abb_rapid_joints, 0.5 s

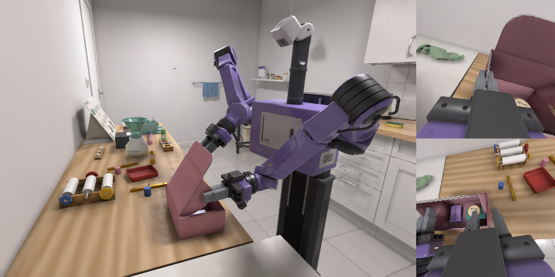R joints 158 11 48 130 -77 -65 136, 462 -69 166, 73 -13 -67, -17 -99 0, 33. L joints 126 23 31 130 -31 96 -64, 549 108 116, 99 -15 -7, -14 -99 6, 7. Torso joints 676. Base. Camera 855 575 447, -53 -80 -28, -83 55 1
T_ROB_R: MoveAbsJ [158.2,11.2,48.3,130.2,-76.8,-65.1,136.4], vmax, fine, tool0;
T_ROB_R: g_MoveTo 32.8;
T_ROB_L: MoveAbsJ [126.2,23.0,31.4,130.3,-31.1,96.0,-63.7], vmax, fine, tool0;
T_ROB_L: g_MoveTo 6.7;
Set_torso [676.0];
Set_base [0.0,0.0,0.0];

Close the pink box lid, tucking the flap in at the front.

T_ROB_R: MoveAbsJ [152.9,35.3,55.8,129.9,-64.5,-71.8,93.4], vmax, fine, tool0;
T_ROB_R: g_MoveTo 38.8;
T_ROB_L: MoveAbsJ [126.1,23.0,31.4,130.2,-31.0,95.9,-63.7], vmax, fine, tool0;
T_ROB_L: g_MoveTo 6.2;
